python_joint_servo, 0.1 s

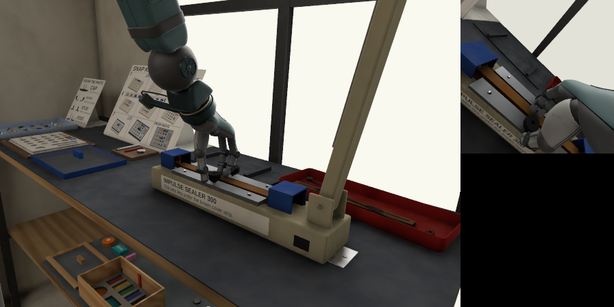R joints 90 36 119 -11 0, 80 -529 85, 0 0 -100, 1 -100 0, 37, tips 15 20 125, 24 72 126, 7 71 125. Torso joints 700. Base. Camera -355 -83 310, 64 -72 -28, -74 -67 3
arm.servo_j([1.562, 0.624, 2.072, -0.200, 0.001])
arm.gripper.move(0.037)
arm.move_thumb(0.015, 0.020, 0.125)
arm.move_index(0.024, 0.072, 0.126)
arm.move_middle(0.007, 0.071, 0.125)
torso.move(0.700)
base.move(0.000, 0.000, 0.000)

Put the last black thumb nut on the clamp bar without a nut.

arm.move_thumb(0.015, 0.021, 0.125)
arm.move_index(0.024, 0.073, 0.125)
arm.move_middle(0.007, 0.073, 0.125)
